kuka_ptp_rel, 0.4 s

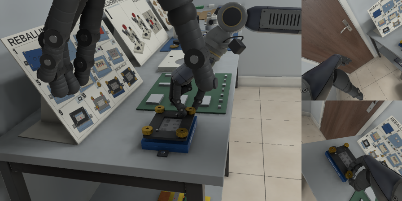R joints -5 -10 6 105 18 -62 -28, 407 -159 49, 0 0 -100, 91 41 0, 13, tips 8 32 122, 26 63 125, 6 56 123, -10 41 57, -22 41 52. L joints -36 76 81 135 -47 -107 -85, 363 289 303, 0 0 -100, -100 0 0, 96, tips 15 12 123, 21 -106 124, 4 -106 125, -13 -107 122, -28 -104 102. Torso joints 640. Base. Camera 272 521 390, 30 -86 -41, -95 -29 -9

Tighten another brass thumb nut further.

R: PTP_REL {A1 0.03, A2 0.09, A3 0.03, A4 -0.11, A5 0.04, A6 -0.03, A7 -0.06}
R: GRIP(32.7)
R: SET_thumb({thumb_x 7.4, thumb_y -9.6, thumb_z 2.4})
R: SET_index({index_x -1.0, index_y 6.8, index_z 0.0})
R: SET_middle({middle_x 0.0, middle_y 13.1, middle_z 1.3})
R: SET_ring({ring_x 0.1, ring_y -0.3, ring_z 3.7})
R: SET_little({little_x 0.7, little_y -1.8, little_z 4.0})
L: PTP_REL {A1 -0.13, A2 -0.01, A3 0.00, A4 -0.08, A5 -0.01, A6 0.13, A7 0.15}
